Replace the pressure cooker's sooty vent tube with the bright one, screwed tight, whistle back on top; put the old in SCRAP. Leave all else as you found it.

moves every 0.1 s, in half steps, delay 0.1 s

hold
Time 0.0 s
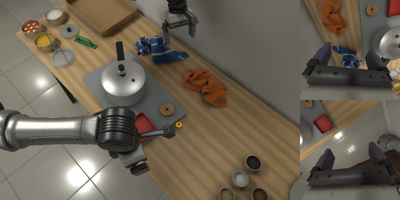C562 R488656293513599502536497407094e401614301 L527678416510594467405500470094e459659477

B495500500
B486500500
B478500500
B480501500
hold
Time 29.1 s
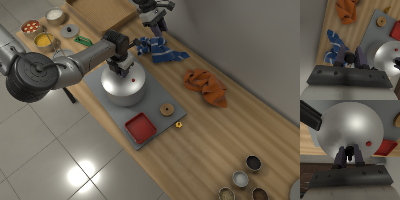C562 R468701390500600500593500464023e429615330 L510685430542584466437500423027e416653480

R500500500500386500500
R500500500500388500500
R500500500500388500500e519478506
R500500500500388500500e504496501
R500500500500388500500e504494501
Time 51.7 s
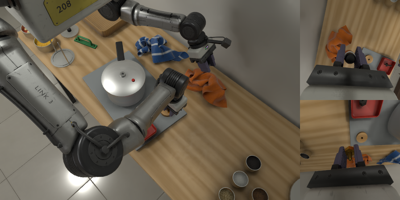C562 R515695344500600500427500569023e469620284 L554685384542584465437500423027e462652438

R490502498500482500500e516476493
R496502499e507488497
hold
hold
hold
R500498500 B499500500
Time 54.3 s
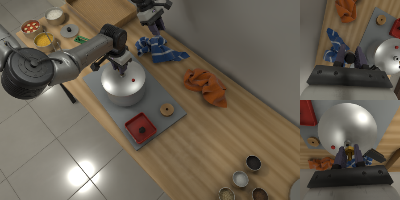C562 R467695392500600500421500561023e425615330 L507685432542584465436500423027e416652486

hold
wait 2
R505506495
R508512491e506494501
R508514491e507494504
R505514495e507496504
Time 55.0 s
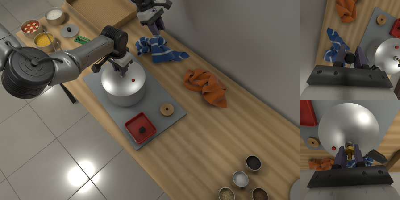C562 R468697390500600500421500561023e426615331 L507685432542584465436500423027e415652486

R500514500e505500505
R500512500e503500505
R500508500
hold
hold
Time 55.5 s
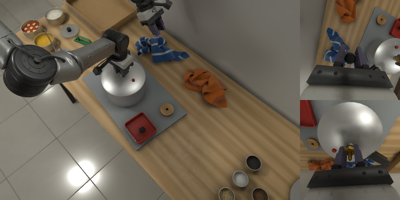C562 R468700390500600500421500561023e426615332 L507685432542584465436500423027e415652486

R498502500500526500500
R498502500500556500500
R500502500500582500500
R500502500500600500500
R500502500500608500500
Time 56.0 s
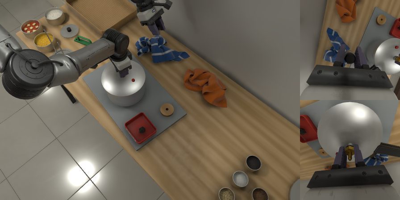C562 R468700390500600500454500589023e423618332 L507685432542584465436500423027e415652486

R500502500500610500500e462546509
R500502500500610500500
R500502500500610500500
R500502500500610500500
R500502500500610500500
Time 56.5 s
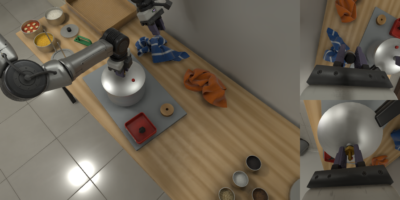C562 R468700390500600500550500587023e414629334 L507685432542584465436500423027e415652486

R500502500500610500500e460544525
R500502500500610500500
R500502500500610500500
R500502500500610500500
R500502500500608500500e464540538
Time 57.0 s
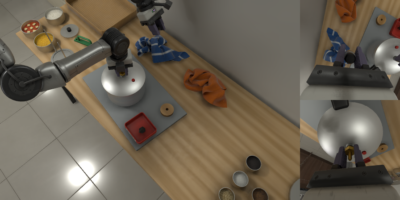C562 R468700390500600500600500505023e405639340 L507685432542584465436500423027e415652486

R500502500500608500500
R500502500500610500500e476524530
R500502500500610498500e487510514
R500502500500610500500e498502502
R500502500500608500500e498504502
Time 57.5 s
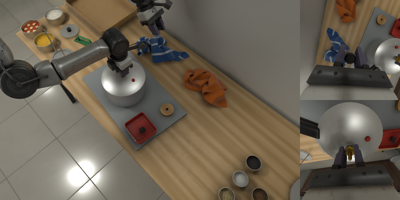C562 R468700390500600500550500414023e399646348 L507685432542584465436500423027e415652486

R500502500500608500500e498502502
R500502500500608500500e497502504
R500502502500608500500e498500502
R500500502500610500500e500498498
R500500502500610500500e503496494
